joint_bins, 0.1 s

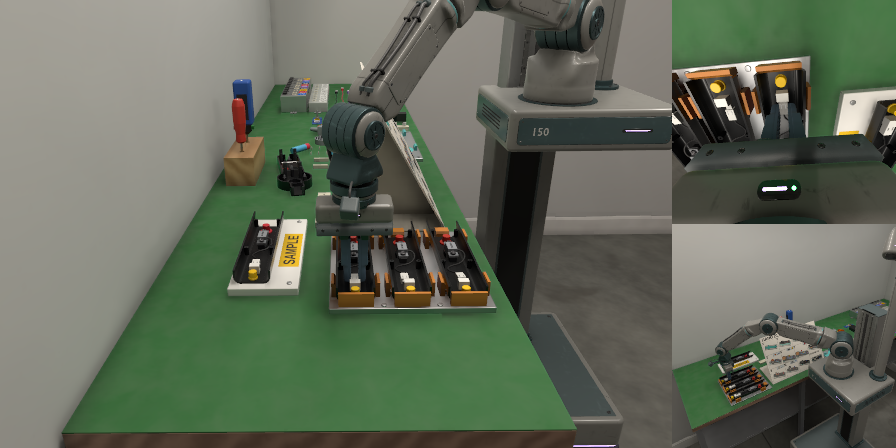R joints 44 71 0 58 -1 52 -43, 538 -460 34, -2 1 -100, 0 -100 -1, 11. Torso joints 611. Base. Camera 1287 -481 446, -91 -1 -40, 0 100 -1

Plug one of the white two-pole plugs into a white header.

127 129 128 125 128 130 129 0 128 128 128 128
